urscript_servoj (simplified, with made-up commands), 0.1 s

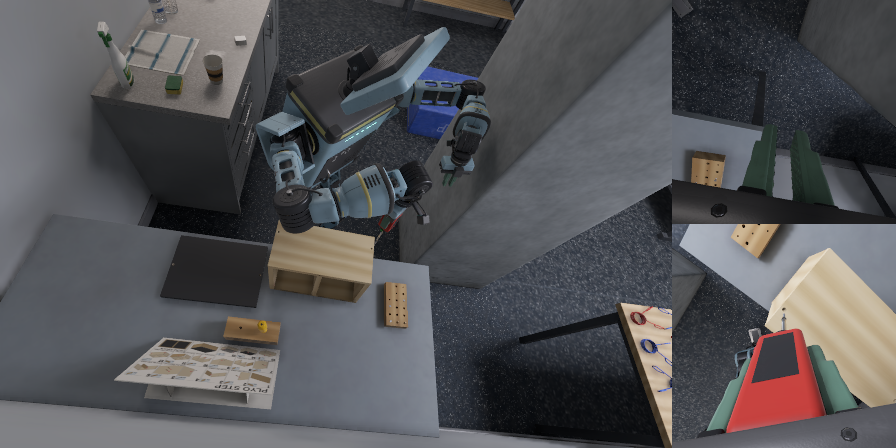R joints 130 38 -88 100 114 -104 62, 427 -178 1235, 0 -1 -100, 5 -100 1, 42. L joints 111 53 -87 117 -89 92 20, 435 233 1096, 15 0 -99, 70 71 10, 14. Torso joints 492. Base. Camera 583 -723 2058, -26 43 -87, 67 72 15
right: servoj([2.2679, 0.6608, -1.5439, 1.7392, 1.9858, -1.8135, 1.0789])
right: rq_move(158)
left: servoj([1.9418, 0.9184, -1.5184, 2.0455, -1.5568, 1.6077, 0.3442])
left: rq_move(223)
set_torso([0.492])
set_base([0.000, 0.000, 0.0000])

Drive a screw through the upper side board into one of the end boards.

right: servoj([2.2617, 0.6807, -1.5620, 1.7858, 1.9918, -1.7912, 1.1064])
right: rq_move(181)
left: servoj([1.9370, 0.9167, -1.5216, 2.0408, -1.5592, 1.6051, 0.3412])
set_torso([0.493])
set_base([0.000, 0.000, 0.0004])
